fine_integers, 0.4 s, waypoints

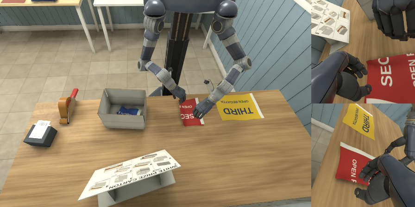R 394 -50 895, 0 1 -100, 29 96 1, 23, tips 15 28 125, 21 66 125, 4 66 126, -13 66 122, -27 68 110. L 511 68 894, 1 0 -100, -49 87 0, 23, tips 15 -28 125, 21 -66 125, 4 -66 125, -13 -66 122, -28 -68 109. Base. Camera 979 -261 1745, -54 5 -84, 5 100 3
39373,-4979,89455,-4654,-31031,-106,2289,1536,2780,12466,2104,6580,12486,402,6558,12586,-1284,6604,12194,-2745,6820,10953,51143,6788,89373,-7931,30332,-39,2283,1514,-2781,12459,2109,-6556,12527,423,-6572,12537,-1274,-6626,12205,-2797,-6815,10926,0,0,0

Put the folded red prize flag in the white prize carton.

42604,-6723,91213,-9596,-29832,-10,2328,1550,2718,12406,2101,6586,12484,405,6551,12588,-1283,6610,12191,-2737,6827,10951,47710,11222,90664,-15041,27547,-66,2325,1485,-2740,12393,2112,-6491,12488,440,-6604,12548,-1277,-6632,12203,-2757,-6889,10961,-7,-6,0
